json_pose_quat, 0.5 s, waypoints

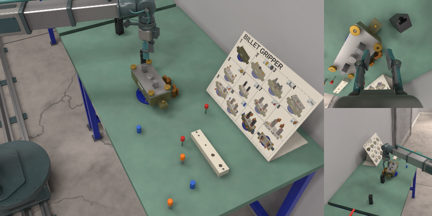R 751 -280 153, 2 1 -100, 76 65 2, 38. Base. Camera 273 -1321 1027, 32 61 -73, 89 -46 0
{"arm": {"position": [0.751, -0.280, 0.153], "rotation": [0.007, 0.417, 0.909, 0.010], "gripper": 0.038}, "base": [0.000, 0.000, 0.000]}

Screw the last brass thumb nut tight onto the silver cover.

{"arm": {"position": [0.750, -0.281, 0.117], "rotation": [0.002, 0.307, 0.952, -0.002]}}
